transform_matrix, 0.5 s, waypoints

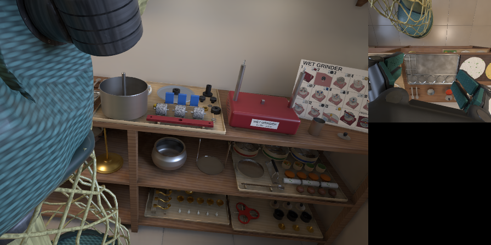R 302 320 333, 0 0 -100, 0 100 0, 112. Base. Camera -308 -499 581, 81 22 -54, 32 -94 10
matrix: -1.000 0.000 -0.002 0.302 0.000 1.000 0.001 0.320 0.002 0.001 -1.000 0.333; gripper: 0.112
base: 0.000 0.000 0.000

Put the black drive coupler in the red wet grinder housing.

matrix: -1.000 0.000 0.000 0.302 0.000 1.000 0.000 0.320 0.000 0.000 -1.000 0.333
base: 0.000 0.000 -0.212
